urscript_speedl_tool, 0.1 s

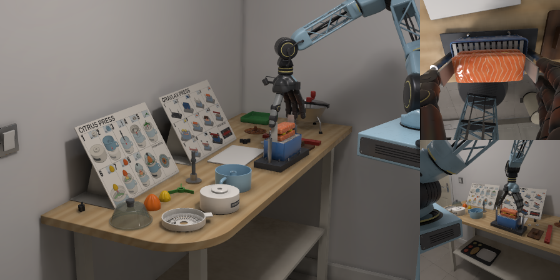R 297 629 2441, 1 100 -1, 62 0 79, 149, tips 0 -90 177, 30 80 179, 0 83 178, -30 95 176. Base. Camera 813, 0 28 96, 100 0 0

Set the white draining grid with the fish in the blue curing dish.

speedl(in_tool([0.003, -0.002, 0.073, 0.00, 0.00, 0.00]), a=5)
rq_move(30)
set_thumb([0.000, 0.000, 0.000])
set_index([0.000, 0.000, 0.000])
set_middle([0.000, 0.000, 0.000])
set_ring([0.000, 0.000, 0.000])
set_base([0.000, 0.000, 0.00])
